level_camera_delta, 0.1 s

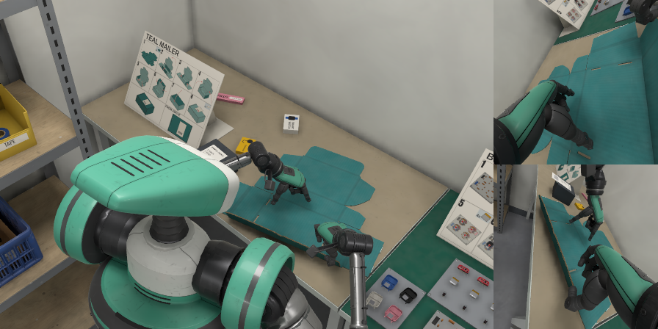R 218 1184 873, -3 100 9, -26 -10 96, 28, tips 16 17 106, 16 76 108, 6 44 74, -10 40 66, -21 39 60. L 147 1216 1091, 1 100 1, -99 1 -11, 68, tips 15 10 124, 16 -102 125, 6 -43 75, -10 -40 67, -22 -39 59. Base. Camera 1269, 0 70 72, 100 0 0

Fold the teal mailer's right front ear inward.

R501500500500500500501t500500500i500500499m500500500r500501500l501500500 L500522500500500500499t500499500i500498499m500500499r500500499l500500501 B500500500
